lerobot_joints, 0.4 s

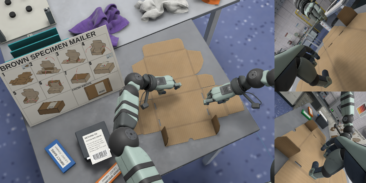R joints 114 40 36 104 0 -25 -100, 473 -101 86, 3 22 -97, 11 97 22, 23, tips 13 15 90, 13 64 91, 5 37 62, -8 34 56. L joints 89 16 49 51 -7 -53 -97, 587 28 50, -1 -31 -95, 4 95 -31, 22, tips 13 -15 90, 13 -63 92, 5 -37 62, -8 -34 55. Torso joints 694. Base. Camera 104 294 1287, 39 -10 -92, -29 -96 -2
{"right_j1.pos": 114.2, "right_j2.pos": 40.5, "right_j3.pos": 36.1, "right_j4.pos": 103.7, "right_j5.pos": -0.2, "right_j6.pos": -25.2, "right_j7.pos": -100.0, "right_grip.pos": 28, "right_thumb_x.pos": 12.9, "right_thumb_y.pos": 15.1, "right_thumb_z.pos": 90.2, "right_index_x.pos": 13.4, "right_index_y.pos": 63.9, "right_index_z.pos": 91.2, "right_middle_x.pos": 5.3, "right_middle_y.pos": 36.6, "right_middle_z.pos": 61.9, "right_ring_x.pos": -8.3, "right_ring_y.pos": 33.9, "right_ring_z.pos": 55.7, "left_j1.pos": 89.4, "left_j2.pos": 16.5, "left_j3.pos": 49.2, "left_j4.pos": 51.4, "left_j5.pos": -7.2, "left_j6.pos": -53.5, "left_j7.pos": -97.3, "left_grip.pos": 28, "left_thumb_x.pos": 13.4, "left_thumb_y.pos": -15.1, "left_thumb_z.pos": 90.2, "left_index_x.pos": 13.5, "left_index_y.pos": -63.2, "left_index_z.pos": 91.7, "left_middle_x.pos": 5.3, "left_middle_y.pos": -36.5, "left_middle_z.pos": 62.4, "left_ring_x.pos": -8.4, "left_ring_y.pos": -33.9, "left_ring_z.pos": 55.3, "t1.pos": 693.8, "forward.pos": 0.0, "left.pos": 0.0, "turn_left.pos": 0.0}

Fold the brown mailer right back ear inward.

{"right_j1.pos": 113.3, "right_j2.pos": 39.2, "right_j3.pos": 36.0, "right_j4.pos": 98.0, "right_j5.pos": -0.5, "right_j6.pos": -29.3, "right_j7.pos": -99.9, "right_grip.pos": 28, "right_thumb_x.pos": 12.9, "right_thumb_y.pos": 15.2, "right_thumb_z.pos": 90.1, "right_index_x.pos": 13.0, "right_index_y.pos": 64.0, "right_index_z.pos": 91.2, "right_middle_x.pos": 4.8, "right_middle_y.pos": 36.6, "right_middle_z.pos": 62.2, "right_ring_x.pos": -8.3, "right_ring_y.pos": 33.9, "right_ring_z.pos": 55.8, "left_j1.pos": 82.3, "left_j2.pos": 10.0, "left_j3.pos": 51.4, "left_j4.pos": 33.7, "left_j5.pos": -7.5, "left_j6.pos": -61.5, "left_j7.pos": -97.6, "left_grip.pos": 28, "left_thumb_x.pos": 13.8, "left_thumb_y.pos": -14.9, "left_thumb_z.pos": 90.2, "left_index_x.pos": 13.5, "left_index_y.pos": -63.1, "left_index_z.pos": 92.2, "left_middle_x.pos": 5.3, "left_middle_y.pos": -36.5, "left_middle_z.pos": 62.7, "left_ring_x.pos": -7.6, "left_ring_y.pos": -33.9, "left_ring_z.pos": 55.3, "t1.pos": 693.8, "forward.pos": 0.1, "left.pos": 0.0, "turn_left.pos": 0.0}
